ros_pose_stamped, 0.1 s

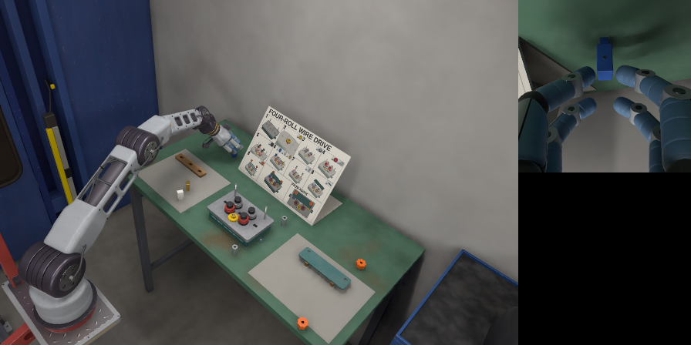R 1172 179 54, 63 -25 -73, 38 93 1, 19, tips 18 -16 147, 18 19 147, -18 17 147, -18 -17 147. Base. Camera 125 -819 1156, 59 48 -65, 69 -72 9
pose: {position: {x: 1.1715, y: 0.1787, z: 0.0543}, orientation: {x: 0.181, y: 0.913, z: -0.065, w: 0.359}}
gripper: {position: 0.0189}
thumb: {thumb_x: 0.0181, thumb_y: -0.0161, thumb_z: 0.1469}
index: {index_x: 0.0184, index_y: 0.0189, index_z: 0.1466}
middle: {middle_x: -0.0184, middle_y: 0.0170, middle_z: 0.1469}
ring: {ring_x: -0.0184, ring_y: -0.0171, ring_z: 0.1470}
base: {forward: 0.0000, left: 0.0000, turn_left: 0.000}

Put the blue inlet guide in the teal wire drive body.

pose: {position: {x: 1.1714, y: 0.1787, z: 0.0545}, orientation: {x: 0.181, y: 0.913, z: -0.065, w: 0.359}}
gripper: {position: 0.0000}
thumb: {thumb_x: 0.0181, thumb_y: -0.0100, thumb_z: 0.1469}
index: {index_x: 0.0184, index_y: 0.0148, index_z: 0.1474}
middle: {middle_x: -0.0184, middle_y: 0.0110, middle_z: 0.1469}
ring: {ring_x: -0.0184, ring_y: -0.0111, ring_z: 0.1470}
base: {forward: 0.0000, left: -0.0001, turn_left: 0.000}
